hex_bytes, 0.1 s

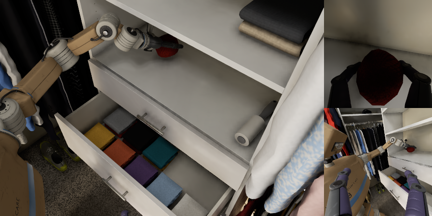R -137 591 188, -37 7 92, 90 25 35, 126, tips 0 -74 146, 0 74 147. L 34 729 947, 64 52 57, 75 -24 -61, 84, tips 0 56 146, 0 -44 146. Camera 1848, 1 77 64, 100 -1 0

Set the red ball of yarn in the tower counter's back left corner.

8008008008008008000008008008008008008008896F485387A83D7B9788800800800800800800
